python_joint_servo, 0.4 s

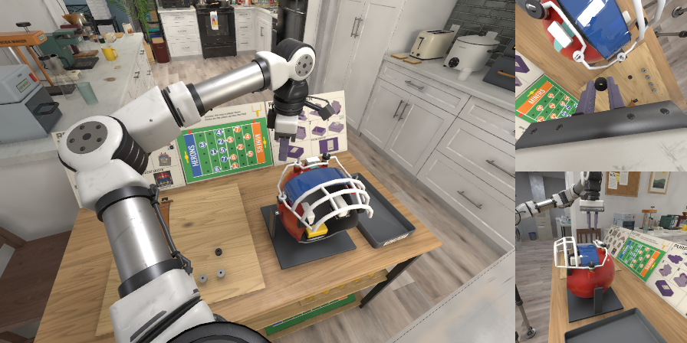R joints -16 106 76 100 71 101 36, 622 -289 349, 0 1 -100, -82 57 1, 21. Torso joints 684. Base. Head -25 43. Camera 245 -36 701, 66 -31 -68, -43 -90 0
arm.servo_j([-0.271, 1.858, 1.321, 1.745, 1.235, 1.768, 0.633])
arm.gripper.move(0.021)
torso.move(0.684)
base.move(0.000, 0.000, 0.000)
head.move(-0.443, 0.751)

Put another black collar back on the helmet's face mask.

arm.servo_j([-0.122, 1.846, 1.377, 1.627, 1.285, 1.740, 0.702])
arm.gripper.move(0.001)
head.move(-0.446, 0.750)
